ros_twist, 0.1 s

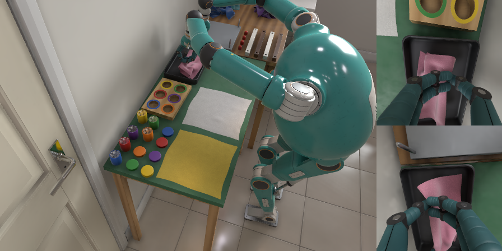R 572 -287 76, 14 1 -99, -99 -1 -14, 0, tips 0 -22 145, 12 -14 134, -12 -13 134. L 574 -133 73, 13 0 -99, 99 0 13, 0, tips 0 22 145, 12 14 133, -12 14 134. Base. Camera 181 1010 1009, 21 -62 -76, -94 -33 1

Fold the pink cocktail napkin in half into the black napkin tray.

right_twist: {linear: {x: 0.044, y: 0.001, z: -0.044}, angular: {x: 0.01, y: -0.03, z: 0.00}}
right_gripper: {position: 0.000}
right_thumb: {thumb_x: 0.000, thumb_y: 0.000, thumb_z: 0.000}
right_index: {index_x: 0.000, index_y: 0.000, index_z: 0.000}
right_middle: {middle_x: 0.000, middle_y: 0.000, middle_z: 0.000}
left_twist: {linear: {x: 0.047, y: 0.000, z: -0.051}, angular: {x: -0.01, y: -0.07, z: -0.01}}
left_gripper: {position: 0.000}
left_thumb: {thumb_x: 0.000, thumb_y: 0.000, thumb_z: 0.000}
left_index: {index_x: 0.000, index_y: 0.000, index_z: 0.000}
left_middle: {middle_x: 0.000, middle_y: 0.000, middle_z: 0.000}
cmd_vel: {linear: {x: 0.000, y: 0.000}, angular: {z: 0.00}}
